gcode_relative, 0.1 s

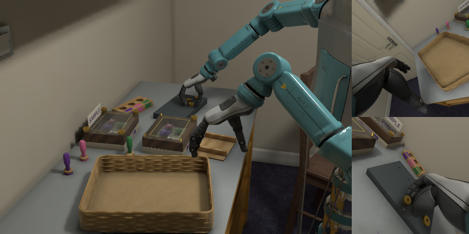R 448 -597 823, 0 0 -100, 94 -33 0, 36, tips 15 21 124, 24 72 126, 7 73 125. L 478 233 1056, 0 0 -100, -100 0 0, 96, tips 15 12 123, 21 -106 124, 4 -106 125. Base. Camera 647 1108 1547, -7 -91 -42, -100 8 -1

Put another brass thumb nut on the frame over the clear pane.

T1 G91 G1 X0.4 Y0.4 Z-0.5 A0.0 B0.0 C0.0 S36.1
